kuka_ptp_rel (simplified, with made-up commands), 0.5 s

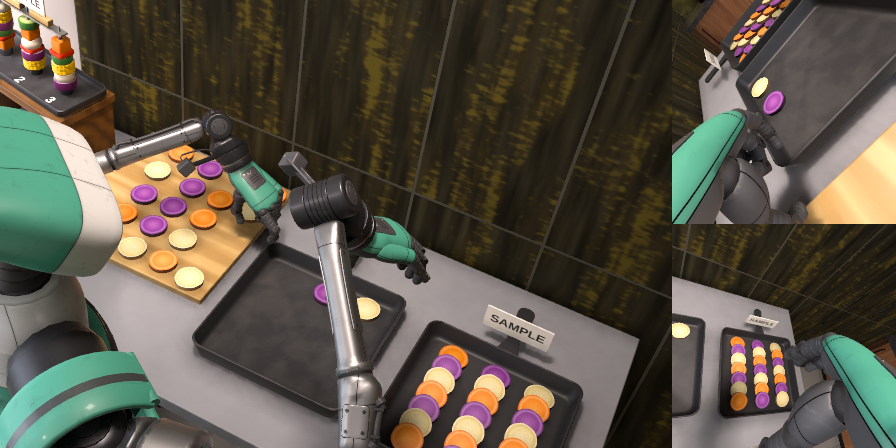R joints 102 52 -61 117 -103 103 -120, 436 -155 396, 0 0 -100, 100 0 0, 96, tips 15 -12 123, 21 106 124, 4 106 125, -13 107 122, -28 104 102. L joints 33 45 -19 85 81 -80 -61, 513 286 69, 7 0 -100, -34 94 -2, 41, tips 15 -9 118, 15 -85 119, 6 -44 74, -10 -40 66, -21 -39 59. Torso joints 320. Base. Camera -120 -788 1278, 44 58 -68, 85 -52 10

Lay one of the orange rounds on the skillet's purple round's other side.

L: PTP_REL {A1 0.43, A2 6.05, A3 2.21, A4 -11.17, A5 8.23, A6 -13.19, A7 -22.88}
